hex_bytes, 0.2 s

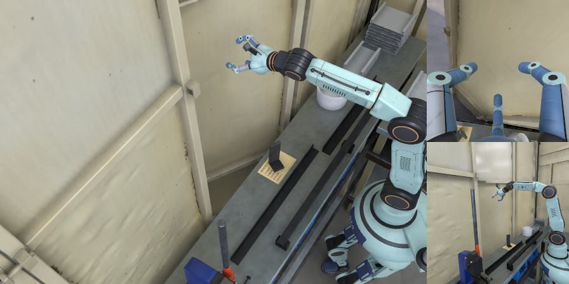R 18 1055 1040, -66 44 60, 67 0 74, 80, tips 0 -48 147, 42 24 147, -41 24 147. Camera 1646, -5 83 56, 100 6 0

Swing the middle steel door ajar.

done
